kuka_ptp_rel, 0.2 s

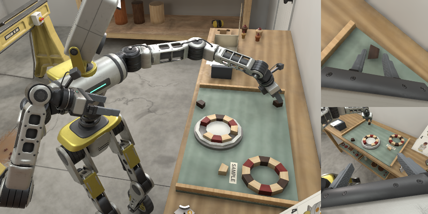R joints 70 42 -14 136 -77 89 10, 302 -84 363, 33 79 -53, 95 -26 20, 110. L joints 84 64 -93 52 -113 58 54, 535 657 64, 31 46 -83, 83 -56 1, 40. Torso joints 425. Base. Camera 945 -462 925, -57 53 -63, 72 69 -7

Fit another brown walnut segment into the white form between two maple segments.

R: PTP_REL {A1 0.00, A2 -0.03, A3 -0.05, A4 -0.03, A5 -0.04, A6 0.00, A7 -0.02}
L: PTP_REL {A1 -0.63, A2 -0.93, A3 -0.15, A4 -1.65, A5 0.01, A6 -0.59, A7 -0.10}
